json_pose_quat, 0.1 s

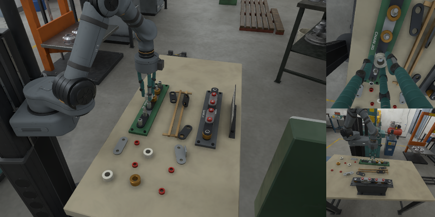R 414 194 947, 0 0 -100, 71 70 0, 36. Base. Camera 489 -710 1581, -1 78 -62, 100 0 -1
{"arm": {"position": [0.414, 0.194, 0.947], "rotation": [0.001, -0.387, -0.922, -0.001], "gripper": 0.036}, "base": [0.000, 0.000, 0.000]}

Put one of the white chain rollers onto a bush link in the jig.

{"arm": {"position": [0.414, 0.193, 0.943], "gripper": 0.032}}
